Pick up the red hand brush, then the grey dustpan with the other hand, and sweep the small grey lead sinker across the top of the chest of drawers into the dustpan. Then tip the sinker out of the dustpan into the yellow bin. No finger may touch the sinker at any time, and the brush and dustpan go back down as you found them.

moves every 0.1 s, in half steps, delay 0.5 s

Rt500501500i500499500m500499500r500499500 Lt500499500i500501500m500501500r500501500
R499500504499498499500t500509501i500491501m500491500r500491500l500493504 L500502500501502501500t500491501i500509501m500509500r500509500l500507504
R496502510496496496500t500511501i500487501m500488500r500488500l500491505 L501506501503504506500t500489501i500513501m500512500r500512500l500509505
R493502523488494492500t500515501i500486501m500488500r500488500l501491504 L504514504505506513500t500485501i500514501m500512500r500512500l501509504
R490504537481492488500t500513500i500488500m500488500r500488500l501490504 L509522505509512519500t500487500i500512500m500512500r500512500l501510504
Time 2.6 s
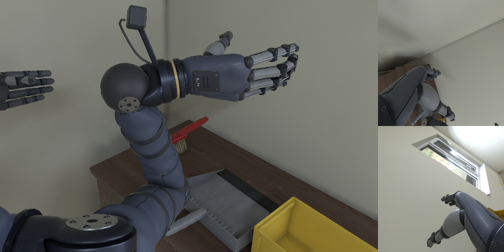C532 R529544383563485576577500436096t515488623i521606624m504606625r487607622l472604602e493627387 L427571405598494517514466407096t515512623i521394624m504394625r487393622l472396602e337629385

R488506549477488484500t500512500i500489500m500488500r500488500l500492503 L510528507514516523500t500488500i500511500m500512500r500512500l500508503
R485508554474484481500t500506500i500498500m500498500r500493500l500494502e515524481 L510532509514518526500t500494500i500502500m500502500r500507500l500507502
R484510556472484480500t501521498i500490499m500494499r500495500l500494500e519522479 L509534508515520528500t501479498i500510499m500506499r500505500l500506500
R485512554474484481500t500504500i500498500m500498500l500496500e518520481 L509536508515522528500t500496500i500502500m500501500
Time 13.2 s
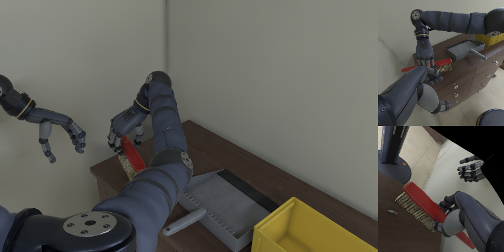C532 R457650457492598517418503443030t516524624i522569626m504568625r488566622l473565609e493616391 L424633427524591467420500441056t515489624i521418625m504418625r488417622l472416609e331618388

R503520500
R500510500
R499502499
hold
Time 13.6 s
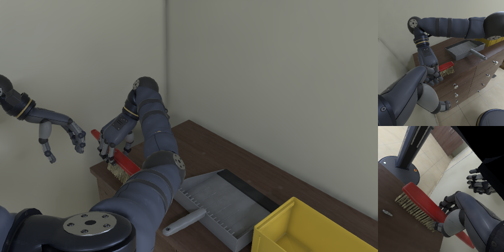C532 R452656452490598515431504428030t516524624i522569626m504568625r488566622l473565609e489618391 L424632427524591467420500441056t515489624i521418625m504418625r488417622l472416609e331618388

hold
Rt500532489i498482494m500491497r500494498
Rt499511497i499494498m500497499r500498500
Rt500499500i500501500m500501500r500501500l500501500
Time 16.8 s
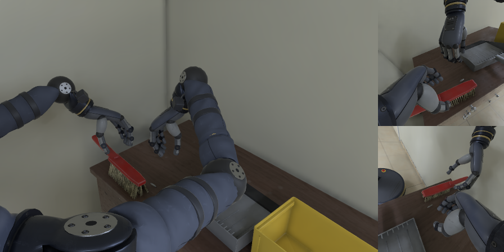C532 R491644446518596479407524527029t515525624i521569625m504569625r487570622l473572609e521614378 L452645453525591467421499439056t515489624i521418625m504418625r488417622l472416609e369611396

R535514497492528500500
R525510496493520502500
R515506498496514502500
hold
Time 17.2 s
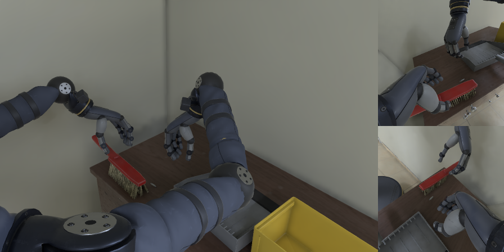C532 R501648444511593466417527549029t515525624i521569625m504569625r487570622l473572609e525614375 L452645453525591467421500439056t515489624i521418625m504418625r488417622l472416609e369611396

R501500499
hold
R500500500
hold
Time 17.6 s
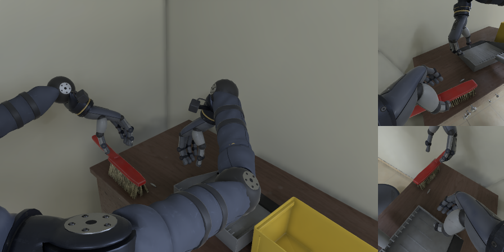C532 R507650443504591459427530561029t515525624i521569625m504569625r487570622l473572609e526615374 L452645453525591467421500439056t515489624i521418625m504418625r488417622l472416609e369611396

L500502500
L501510499
L501522499e496504499
Re503494500 L501538499e494506497
L501548499501498499500t500495500i500504500m500504500r500504500l500506500e497516497
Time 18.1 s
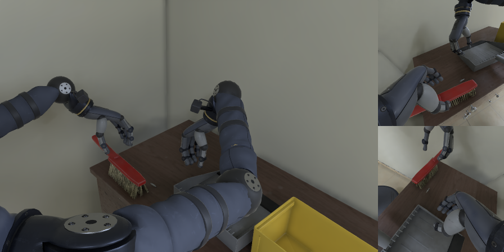C532 R508651443502591459428530563029t515525624i521569625m504569625r487570622l473572609e527615373 L452645453525591467421500439056t515489624i521418625m504418625r488417622l472416609e369611396

L503544497t500494500i500505500r500505500l500507500e496514496
L501532499500500500500i500505500m500504500r500505500l500507500e501504499
L500524500t500496500i500505500m500504500r500505500l500507500e504504498
L501520499t500496500i500505500m500504500r500505500l500506500e503506497
